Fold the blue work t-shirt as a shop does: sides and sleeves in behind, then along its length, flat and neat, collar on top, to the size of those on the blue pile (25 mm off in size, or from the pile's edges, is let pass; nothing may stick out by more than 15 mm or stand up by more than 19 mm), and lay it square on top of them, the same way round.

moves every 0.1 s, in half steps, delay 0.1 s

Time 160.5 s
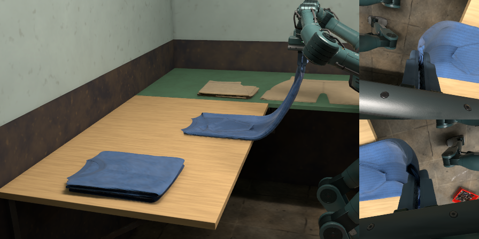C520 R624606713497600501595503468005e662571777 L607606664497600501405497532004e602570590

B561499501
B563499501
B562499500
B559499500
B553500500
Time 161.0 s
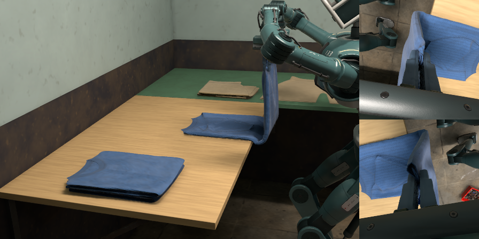C520 R593606724497600501595503468005e632571787 L576606675498600501405497532004e572570600

B543500500
B532500500
B519499500
hold
hold
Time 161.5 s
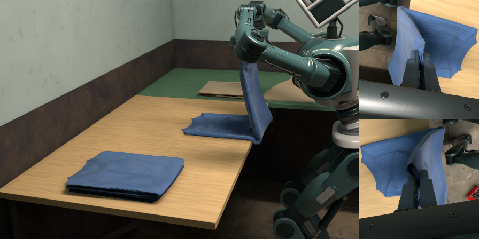C520 R575606730498600500595502468005e612571794 L559606681498600501405498532004e552570607

hold
L500500500
hold
hold
hold
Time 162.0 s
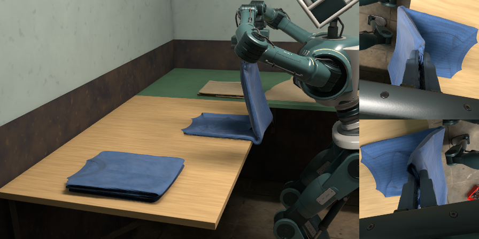C520 R576606729497600501595503468005e612571794 L560606681497600501405497532004e552570607

hold
hold
hold
hold
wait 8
R494500502 L494500502
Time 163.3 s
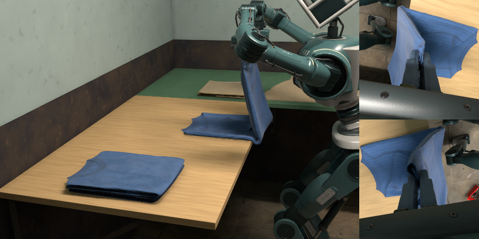C520 R576606729497600501595503468005e612571794 L559606681497600501405497532004e552570607

R490498503 L490498503
R485498505499500498500 L484498503499500498500
R479498507 L478498505
R473498507499500498500 L473500507499500498500
R469498508e495492491 L469500508499500498500
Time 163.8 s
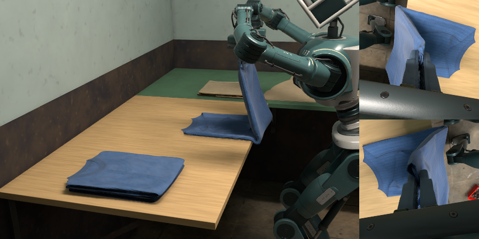C520 R571606731498600500595502468005e611571793 L555606682499600501405498532004e551571609

R466500511501500496500e499482490 L466500511499500496500
R462502512e494488489 L462500512e501492515
R460508513499500496500e489504491 L460508513499500496500e504486511
R460516513e485512494 L460516513e500496513
R465524514499500496500 L462524512499500496500
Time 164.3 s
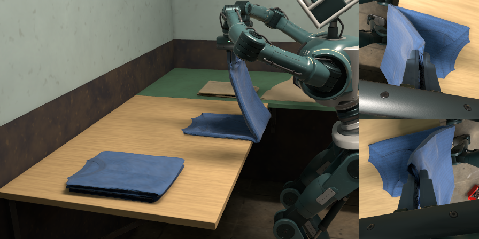C520 R561608734502600500595498468005e608570790 L545607685502600500405502532004e551570612

R466528511499500496500 L466530511
R468532511 L468532511499500496500
R468532511499500498500 L470532510
R470532512499500496500 L470532510499500496500
R470532510499500496500 L470532510499500496500
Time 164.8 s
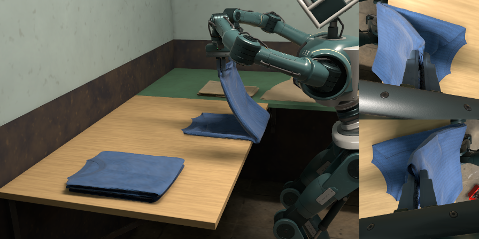C520 R553615737505600499595495468005e605574789 L537615688505600499405505532004e548574615

R470534510499500496500 L470534510499500496500
R470534510499500496500 L471534509499500496500
R471534509499500496500 L471536509499500496500
R473536509499500496500 L471536509499500496500e494512519
R473536509499500496500 L473536507499500496500
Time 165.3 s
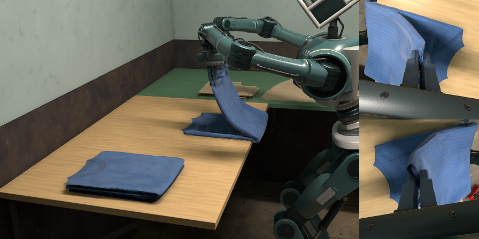C520 R545624739509600497594491469005e600580787 L529624691508600498406509532004e546579620

R474536511499500496500 L475536508499500496500
R475536508499500496500e486514488 L475538508499500496500
R475538508499500496500e486514488 L473538509499500496500
R475538508e486516488 L475538508499500496500
R475538508499500498500 L477538507499500496500
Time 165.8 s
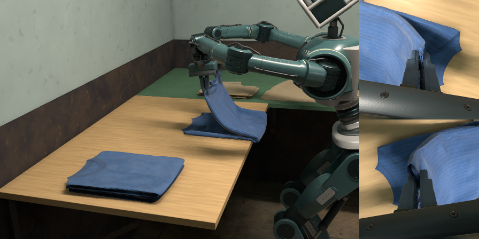C520 R537635742513599496594487469005e595585784 L521635693513599496406513532004e544585626

R475540508499500496500 L477540507
R475538508 L475538508499500498500
R477540507499500498500 L477540507499498496500
R480540509499500496500 L479540507499500496500
R480542509 L479542507499500496500
